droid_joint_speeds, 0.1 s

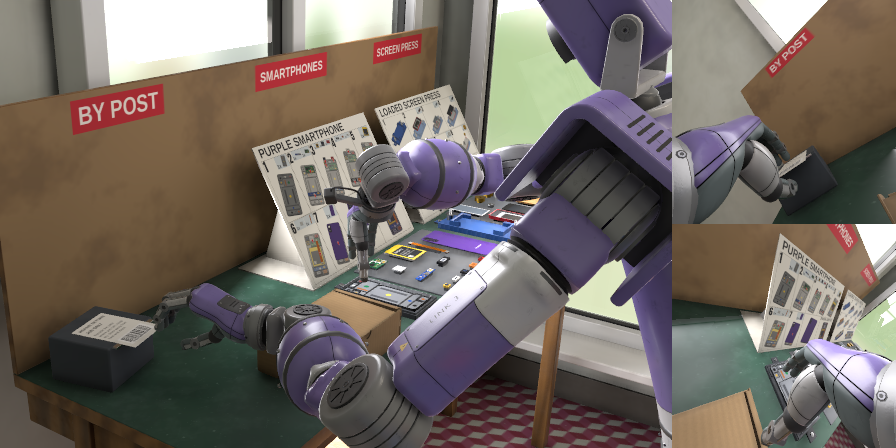R joints 89 27 -71 101 31 -115 108, 538 -126 116, 0 -1 -100, 64 -77 1, 83, tips 15 -2 125, 21 96 126, 4 96 125, -13 97 121. L joints 60 36 -58 91 -44 -57 96, 656 204 88, 75 17 -64, -63 -14 -77, 29, tips 15 -25 125, 21 -69 126, 4 -69 125, -13 -70 122. Torso joints 419. Base. Camera -130 1001 662, 51 -79 -34, -84 -54 2

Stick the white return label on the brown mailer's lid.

[0.02, 0.00, 0.01, 0.01, 0.01, -0.02, 0.00, 0.13, 0.000, 0.000, 0.000, 0.000, 0.000, 0.000, 0.000, 0.000, 0.000, 0.000, 0.000, 0.000, 0.10, -0.04, 0.01, -0.21, 0.02, 0.11, 0.06, 0.69, 0.000, 0.000, 0.000, 0.000, 0.000, 0.000, 0.000, 0.000, 0.000, 0.000, 0.000, 0.000, -0.007, 0.000, 0.000, 0.00]
